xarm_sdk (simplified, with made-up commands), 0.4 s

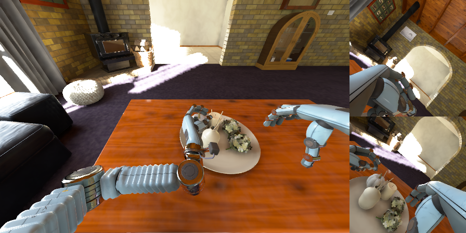R 518 -300 283, 0 0 -100, 100 0 0, 108, tips 16 23 126, 25 155 127, 7 155 127, -11 156 122, -28 156 103. L 676 -126 241, 50 -86 -9, -86 -49 -16, 12, tips 16 -75 126, 26 -103 127, 7 -103 127, -9 -63 71, -21 -60 63. Camera 311 0 526, 78 0 -63, 0 -100 0
right.set_servo_cartesian([518.2, -300.3, 282.8, -179.9, 0.1, 90.1])
right.set_gripper_position(850)
right.move_thumb(16.1, 22.8, 126.3)
right.move_index(24.9, 155.2, 127.3)
right.move_middle(6.5, 155.2, 127.3)
right.move_ring(-11.4, 155.9, 122.4)
right.move_little(-28.0, 155.9, 103.0)
left.set_servo_cartesian([675.9, -125.9, 241.1, -118.8, -79.3, -121.3])
left.set_gripper_position(94)
left.move_thumb(16.2, -74.7, 126.2)
left.move_index(26.1, -103.3, 127.2)
left.move_middle(6.6, -103.1, 127.3)
left.move_ring(-9.4, -63.3, 71.2)
left.move_little(-20.7, -60.5, 62.8)

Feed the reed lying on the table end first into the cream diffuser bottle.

right.set_servo_cartesian([518.1, -300.5, 282.9, -179.9, 0.2, 90.1])
right.move_middle(6.6, 155.1, 127.3)
right.move_ring(-11.4, 155.8, 122.5)
left.set_servo_cartesian([663.3, -94.7, 273.0, -116.9, -79.4, -123.1])
left.set_gripper_position(95)
left.move_thumb(16.1, -75.2, 126.3)
left.move_index(26.0, -103.0, 127.2)
left.move_middle(6.7, -102.6, 127.2)
left.move_ring(-9.6, -63.3, 70.6)
left.move_little(-20.1, -60.7, 62.2)
